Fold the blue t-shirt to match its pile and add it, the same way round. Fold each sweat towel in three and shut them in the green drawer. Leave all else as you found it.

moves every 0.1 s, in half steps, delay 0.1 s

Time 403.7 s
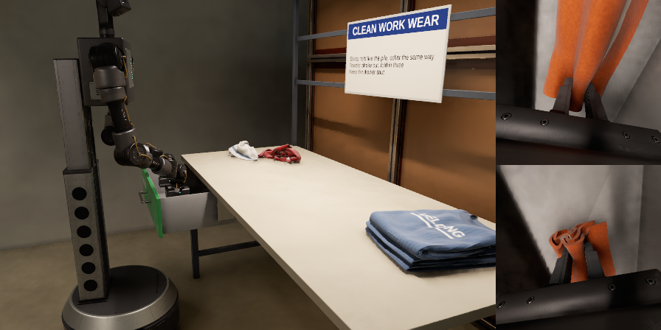C514 R411675702500600500407500464021e377585642 L390675755500600500407500464020e322584753

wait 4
R500502500
hold
hold
hold
R500502500
hold
hold
R500504500
hold
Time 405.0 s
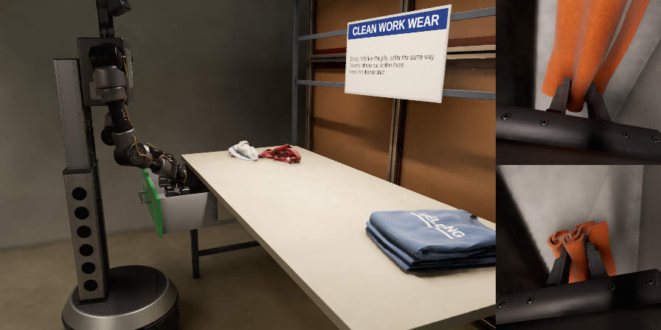C514 R411675702500600500407500464026e377585642 L390674755500600500407500464026e322584753

R500502500
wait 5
R502504499
hold
R500502500
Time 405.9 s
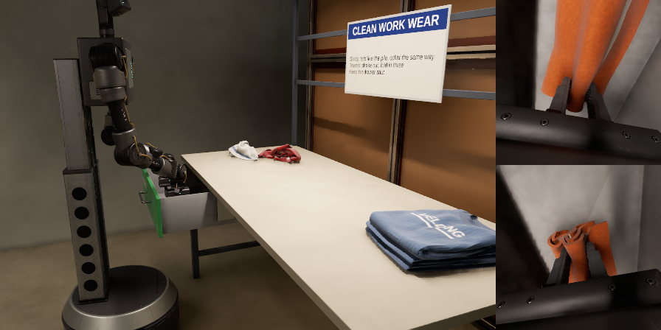C514 R411675702500600500407500464026e377585642 L390674755500600500407500464026e322584753

hold
hold
hold
hold
hold
hold
R499504498
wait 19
R500502500500500500506 L500502500500500500506
hold
